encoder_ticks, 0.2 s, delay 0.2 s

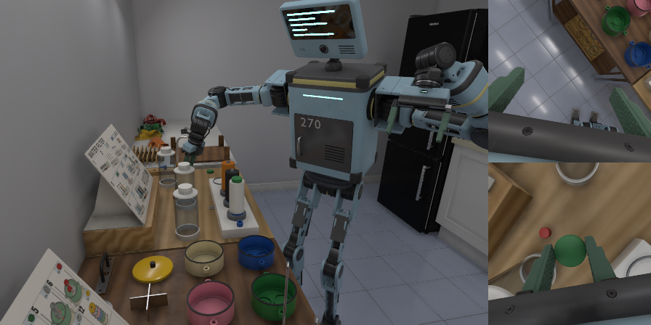R joints 77 79 -83 110 -120 83 -65, 389 -510 151, 8 -34 -94, -98 -19 -2, 39. L joints 79 71 -27 122 -93 110 -138, 395 392 456, 44 -1 -90, 0 -100 1, 110. Torso joints 501. Base. Camera 1313 535 654, -75 -58 -33, -62 79 1
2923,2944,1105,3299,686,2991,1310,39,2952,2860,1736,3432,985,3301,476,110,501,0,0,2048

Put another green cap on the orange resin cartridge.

2999,2896,1107,3449,741,3160,1509,33,2952,2860,1736,3432,985,3301,476,110,501,0,0,2048
